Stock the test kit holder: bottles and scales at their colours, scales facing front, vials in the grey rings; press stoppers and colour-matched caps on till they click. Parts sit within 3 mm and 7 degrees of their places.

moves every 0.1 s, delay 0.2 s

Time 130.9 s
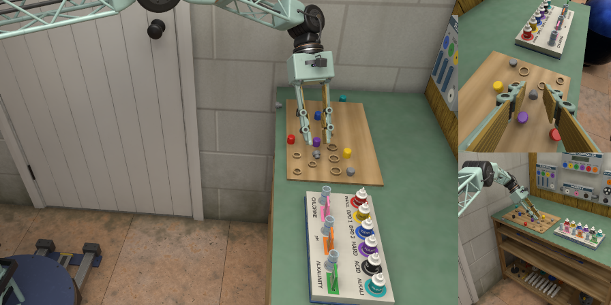C540 R563688492509577436401500486040e454580505

R500514501510500501500
R500513501505500501500
R500509500
R500506500
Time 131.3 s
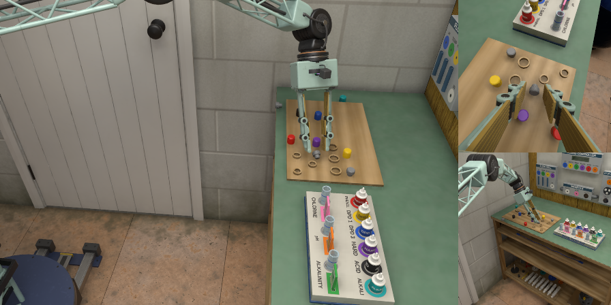C540 R563694492507586449401500486040e456572497

R500503500
hold
hold
R500500500500500500461
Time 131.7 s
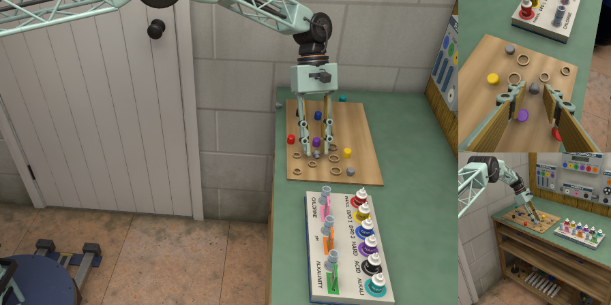C540 R563696492506586450401500487040e457574497

hold
hold
hold
hold
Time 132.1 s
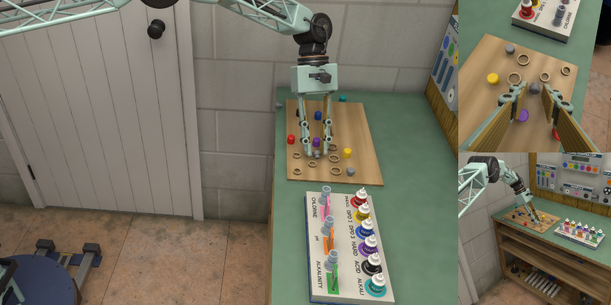C540 R563696492506586450401500487028e457574497

hold
R500499500
R500494500
R500488499
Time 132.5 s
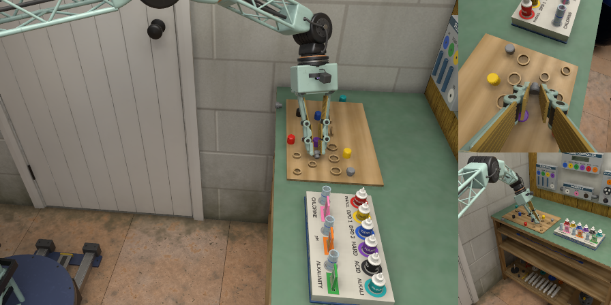C540 R563696492506586450401500487021e457574497

R500478497
R500470492501500500500
R499466483505500501500
R498468474510500502500
